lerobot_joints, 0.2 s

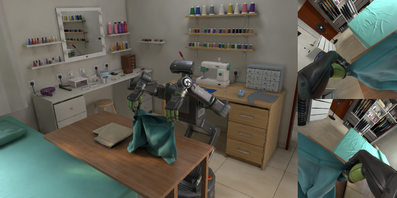R joints 115 12 -79 70 -108 91 -123, 580 -18 1085, 9 0 -100, 100 0 9, 1, tips 18 33 123, 21 51 126, 3 48 126, -13 47 121, -27 49 109. L joints 106 40 -63 81 69 -96 36, 577 237 1087, 8 0 -100, -100 0 -8, 0, tips 15 -42 125, 22 -53 126, 3 -48 124, -12 -47 122, -28 -49 109. Torso joints 258. Base. Camera 1556 911 1644, -72 -61 -34, -63 78 -5
{"right_j1.pos": 115.3, "right_j2.pos": 12.0, "right_j3.pos": -79.2, "right_j4.pos": 70.1, "right_j5.pos": -108.0, "right_j6.pos": 91.0, "right_j7.pos": -123.5, "right_grip.pos": 1, "right_thumb_x.pos": 17.5, "right_thumb_y.pos": 33.3, "right_thumb_z.pos": 123.3, "right_index_x.pos": 21.5, "right_index_y.pos": 51.1, "right_index_z.pos": 125.9, "right_middle_x.pos": 3.2, "right_middle_y.pos": 47.6, "right_middle_z.pos": 126.2, "right_ring_x.pos": -12.5, "right_ring_y.pos": 46.7, "right_ring_z.pos": 121.4, "right_little_x.pos": -27.2, "right_little_y.pos": 48.9, "right_little_z.pos": 109.4, "left_j1.pos": 105.6, "left_j2.pos": 39.6, "left_j3.pos": -63.2, "left_j4.pos": 81.0, "left_j5.pos": 69.0, "left_j6.pos": -95.6, "left_j7.pos": 35.7, "left_grip.pos": 0, "left_thumb_x.pos": 14.7, "left_thumb_y.pos": -42.3, "left_thumb_z.pos": 124.6, "left_index_x.pos": 22.0, "left_index_y.pos": -52.7, "left_index_z.pos": 126.4, "left_middle_x.pos": 2.8, "left_middle_y.pos": -47.8, "left_middle_z.pos": 124.3, "left_ring_x.pos": -12.4, "left_ring_y.pos": -46.5, "left_ring_z.pos": 122.0, "left_little_x.pos": -28.0, "left_little_y.pos": -49.0, "left_little_z.pos": 109.3, "t1.pos": 257.6, "forward.pos": 0.0, "left.pos": 0.0, "turn_left.pos": 0.0}

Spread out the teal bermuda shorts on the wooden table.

{"right_j1.pos": 115.4, "right_j2.pos": 11.2, "right_j3.pos": -79.2, "right_j4.pos": 69.4, "right_j5.pos": -108.0, "right_j6.pos": 91.1, "right_j7.pos": -123.4, "right_grip.pos": 0, "right_thumb_x.pos": 21.4, "right_thumb_y.pos": 75.4, "right_thumb_z.pos": 99.7, "right_index_x.pos": 17.5, "right_index_y.pos": 22.4, "right_index_z.pos": 110.6, "right_middle_x.pos": 5.9, "right_middle_y.pos": 33.4, "right_middle_z.pos": 117.6, "right_ring_x.pos": -12.5, "right_ring_y.pos": 46.8, "right_ring_z.pos": 121.1, "right_little_x.pos": -27.1, "right_little_y.pos": 49.2, "right_little_z.pos": 109.3, "left_j1.pos": 105.4, "left_j2.pos": 40.3, "left_j3.pos": -63.0, "left_j4.pos": 81.0, "left_j5.pos": 69.2, "left_j6.pos": -95.3, "left_j7.pos": 35.3, "left_grip.pos": 0, "left_thumb_x.pos": 21.7, "left_thumb_y.pos": -87.7, "left_thumb_z.pos": 95.5, "left_index_x.pos": 17.9, "left_index_y.pos": -24.2, "left_index_z.pos": 111.5, "left_middle_x.pos": 4.9, "left_middle_y.pos": -37.5, "left_middle_z.pos": 117.9, "left_ring_x.pos": -12.4, "left_ring_y.pos": -46.4, "left_ring_z.pos": 122.1, "left_little_x.pos": -27.9, "left_little_y.pos": -49.0, "left_little_z.pos": 109.3, "t1.pos": 257.6, "forward.pos": 0.0, "left.pos": -0.9, "turn_left.pos": 0.0}
